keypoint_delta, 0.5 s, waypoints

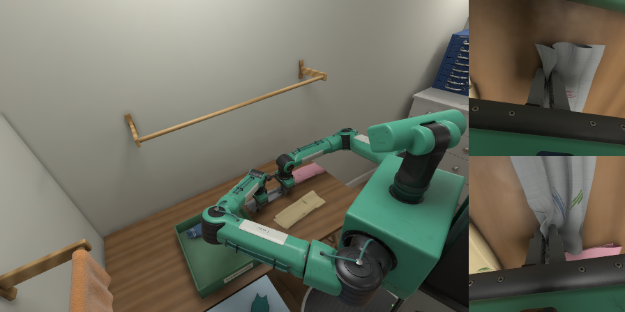R 146 937 886, -3 100 4, -47 -5 88, 6. L 5 936 804, -2 100 6, -46 -6 88, 8. Base. Camera 1730, -8 60 80, 99 13 0

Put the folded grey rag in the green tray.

R496499499497499505503500494 L495499498502500496498499504 B500500500
